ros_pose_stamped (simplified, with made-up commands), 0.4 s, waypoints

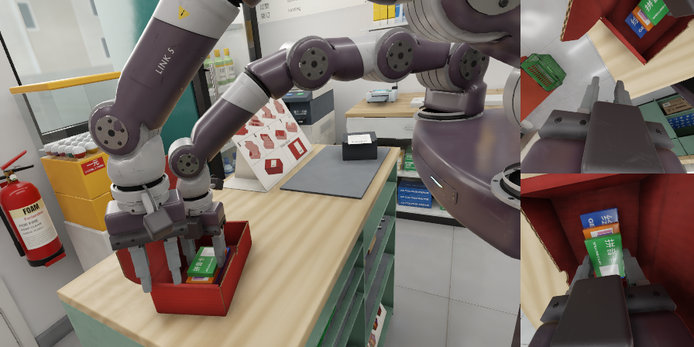R 575 54 42, 5 0 -100, 100 3 5, 54. L 557 230 146, 8 0 -100, -86 -50 -7, 30. Base. Camera 304 557 432, 23 -90 -37, -97 -19 -14
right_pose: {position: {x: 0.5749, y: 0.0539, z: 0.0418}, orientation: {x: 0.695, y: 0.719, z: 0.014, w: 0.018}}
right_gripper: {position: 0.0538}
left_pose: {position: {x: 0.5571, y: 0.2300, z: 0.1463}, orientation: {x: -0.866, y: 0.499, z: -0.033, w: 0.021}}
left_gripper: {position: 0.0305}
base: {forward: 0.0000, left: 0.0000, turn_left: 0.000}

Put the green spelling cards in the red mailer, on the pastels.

right_pose: {position: {x: 0.5744, y: 0.0510, z: 0.0417}, orientation: {x: 0.695, y: 0.718, z: 0.014, w: 0.018}}
right_gripper: {position: 0.0439}
left_pose: {position: {x: 0.5570, y: 0.2299, z: 0.1465}, orientation: {x: -0.866, y: 0.499, z: -0.033, w: 0.021}}
base: {forward: 0.0001, left: -0.0001, turn_left: 0.000}
